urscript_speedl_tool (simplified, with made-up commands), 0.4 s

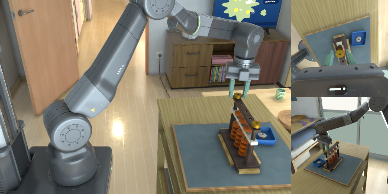R 342 531 926, 0 100 0, 99 0 -13, 38. Base. Camera 1534, 0 51 86, 100 0 0

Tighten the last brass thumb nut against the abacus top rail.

speedl(in_tool([0.000, 0.000, 0.000, 0.00, 0.00, -2.04]), a=5)
rq_move(167)
set_base([0.000, 0.000, 0.000])
